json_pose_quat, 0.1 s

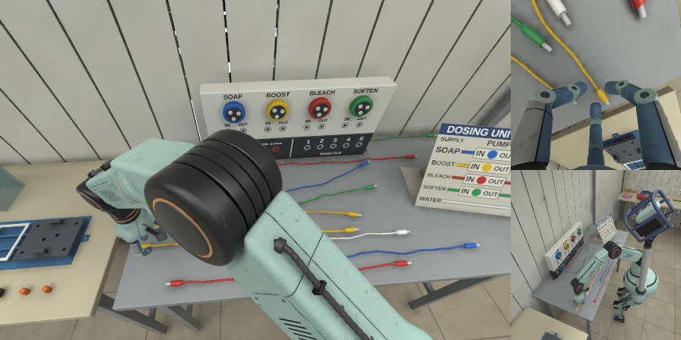R 356 470 55, 1 0 -100, -45 89 0, 30, tips 0 -23 146, 20 11 147, -20 11 146. Base. Head -6 49. Camera 50 202 676, 66 -7 -75, -10 -99 0
{"arm": {"position": [0.356, 0.470, 0.055], "rotation": [0.004, -0.229, 0.973, 0.000], "gripper": 0.030, "thumb": [0.000, -0.023, 0.146], "index": [0.020, 0.011, 0.147], "middle": [-0.020, 0.011, 0.146]}, "base": [0.000, 0.000, 0.000], "head": [-0.102, 0.851]}

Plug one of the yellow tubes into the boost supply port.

{"arm": {"position": [0.360, 0.470, 0.047], "rotation": [0.004, -0.233, 0.972, 0.000], "gripper": 0.034, "thumb": [0.000, -0.026, 0.146], "index": [0.022, 0.013, 0.147], "middle": [-0.022, 0.013, 0.146]}}
